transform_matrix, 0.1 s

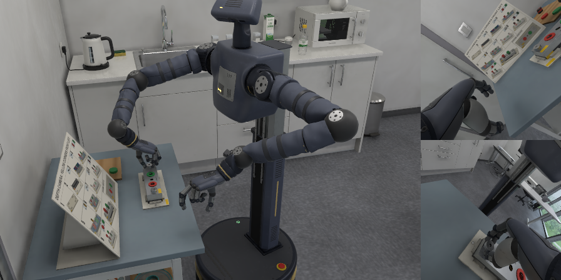R 448 -83 65, 0 -1 -100, -99 14 0, 15, tips 14 33 124, 24 62 126, 6 65 124, -10 40 63, -21 39 57. L 439 329 122, 34 9 -94, -89 36 -29, 66, tips 15 -6 125, 24 -87 125, 7 -87 125, -10 -40 66, -21 -39 59. Base. Camera 873 1213 897, -43 -77 -48, -87 50 -2
right matrix: -0.139 -0.990 0.001 0.448 -0.990 0.139 -0.009 -0.083 0.009 -0.002 -1.000 0.065; gripper: 0.015; thumb: 0.014 0.033 0.124; index: 0.024 0.062 0.126; middle: 0.006 0.065 0.124; ring: -0.010 0.040 0.063; little: -0.021 0.039 0.057
left matrix: -0.306 -0.889 0.340 0.439 -0.929 0.357 0.095 0.329 -0.206 -0.287 -0.936 0.122; gripper: 0.066; thumb: 0.015 -0.006 0.125; index: 0.024 -0.087 0.125; middle: 0.007 -0.087 0.125; ring: -0.010 -0.040 0.066; little: -0.021 -0.039 0.059
base: 0.000 0.000 0.000

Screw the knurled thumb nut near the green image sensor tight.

right matrix: -0.545 -0.838 0.004 0.447 -0.838 0.545 -0.004 -0.083 0.001 -0.006 -1.000 0.065; gripper: 0.000; thumb: 0.017 0.046 0.120; index: 0.022 0.053 0.123; middle: 0.006 0.060 0.122; ring: -0.010 0.040 0.061; little: -0.020 0.040 0.054
left index: 0.024 -0.086 0.125
